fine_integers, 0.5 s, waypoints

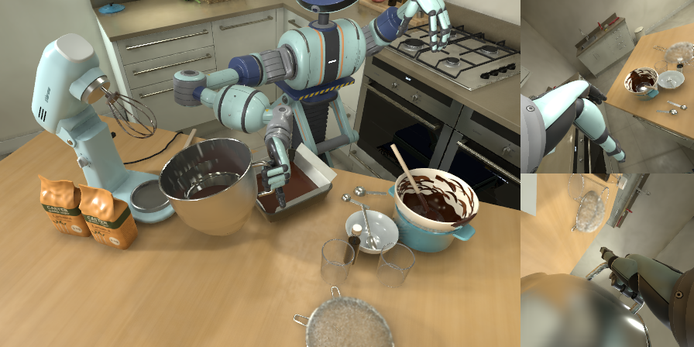R 590 -565 214, 22 -97 -14, 97 22 -3, 0, tips 66 98 76, 23 47 57, 5 45 53, -12 42 48. L 470 -7 395, 0 0 -100, -100 -9 0, 96, tips 15 12 123, 21 -106 124, 4 -106 125, -13 -107 122. Camera 1122 -806 780, -67 33 -66, 47 88 -3
59041,-56482,21357,11177,14441,-10094,0,6566,9790,7563,2268,4671,5656,539,4494,5312,-1234,4154,4754,46983,-728,39487,-23146,21216,61,9600,1504,1200,12308,2110,-10565,12424,399,-10619,12530,-1254,-10689,12155

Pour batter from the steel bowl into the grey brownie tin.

61978,-65937,19357,10878,14298,-10835,6,6398,9517,7953,2312,4887,5579,532,4817,5271,-1220,4469,4622,46855,-627,39570,-23148,21217,45,9600,1504,1200,12308,2110,-10565,12424,399,-10619,12530,-1254,-10689,12155
